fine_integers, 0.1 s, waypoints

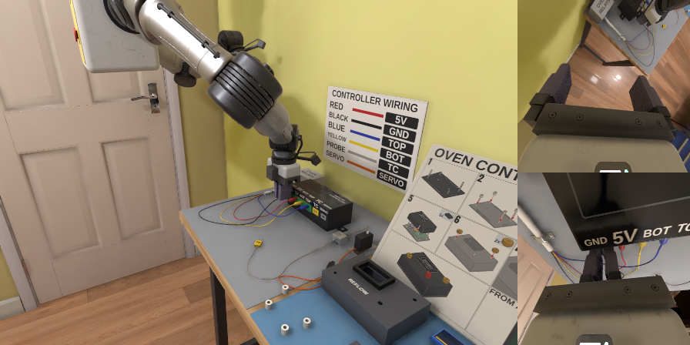R 344 -367 49, 0 0 -100, 0 -100 0, 8. L 425 -11 326, 11 -59 -80, -87 -45 21, 94. Base. Camera -116 -1053 460, 45 81 -38, 87 -49 -1
34412,-36734,4858,31407,19,-62,825,42495,-1078,32575,22559,-12765,5618,9400,0,0,0

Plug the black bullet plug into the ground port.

35023,-36746,4951,31436,7,160,26,42557,-1092,32607,22556,-12768,5625,9400,45,0,12
